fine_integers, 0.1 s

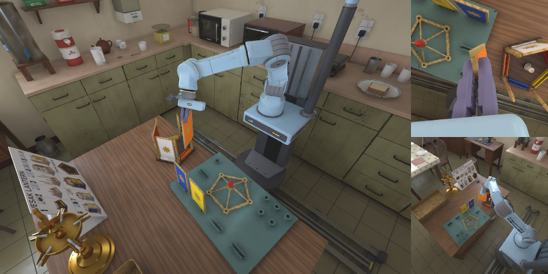R 670 -65 340, 46 21 -86, 44 -90 2, 4. Base. Camera 1033 474 843, -48 -54 -69, -73 69 -3
66984,-6497,33994,-28634,-6624,-7803,403,0,0,0

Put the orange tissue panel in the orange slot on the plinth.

65855,-11450,35402,-29398,-4496,-7806,107,0,-14,0
